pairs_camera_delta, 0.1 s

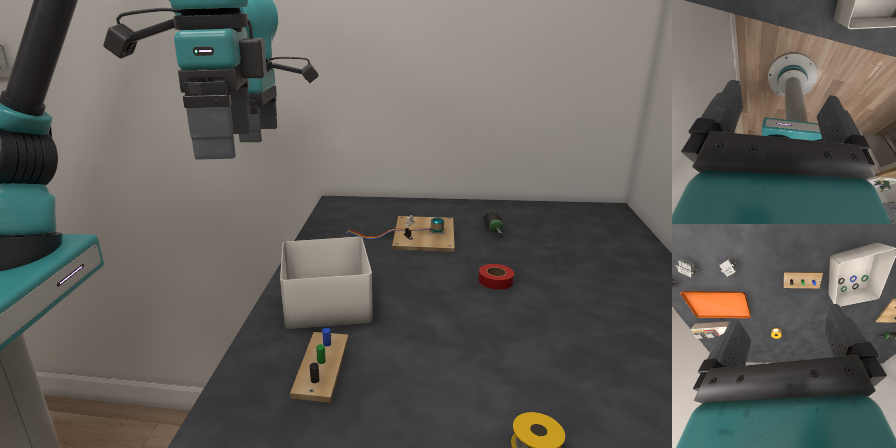R -117 -95 543, 3 92 39, -1 -39 92, 94. L -141 -175 947, 4 92 39, -16 39 -91, 94. Camera 470, -4 -92 -39

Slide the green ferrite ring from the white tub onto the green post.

R: position x=+15 y=+11 z=+32 rotation rx=-1.1 ry=-19.5 rz=-6.4 | L: position x=+0 y=+0 z=+0
